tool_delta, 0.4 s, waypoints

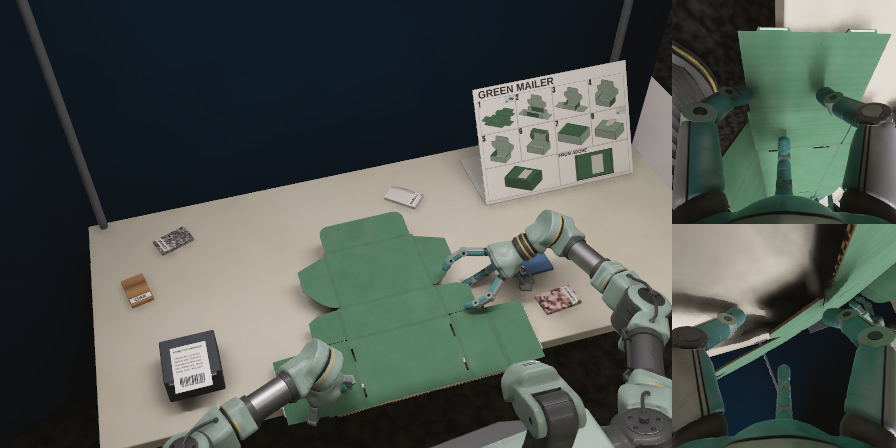R 226 1355 1155, -82 55 -16, -34 -69 -64, 96, tips 0 -56 147, 48 28 146, -49 28 146. L -94 1386 892, -4 94 34, -71 -26 65, 80, tips 0 49 147, 42 -23 147, -41 -24 147. Base. Camera 1409, -3 70 71, 100 4 0

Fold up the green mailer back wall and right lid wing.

R488533550499503495501t500500500i501501500m500500500 L501500501500500500501t500500500i501497500m500500500 B500500500
